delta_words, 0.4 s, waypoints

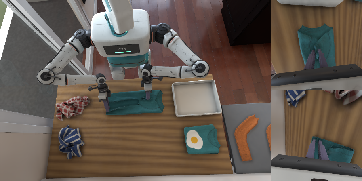R -283 1072 199, 3 78 -62, -2 62 78, 14. L 17 1067 287, 1 91 -41, 3 -41 -91, 16. Base. Camera 1899, -7 95 30, 100 7 0

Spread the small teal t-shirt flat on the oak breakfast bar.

R left 2 up 1 away 28 tipaway 9 L left 1 up 3 away 25 tipaway 6 open 3 B500500500
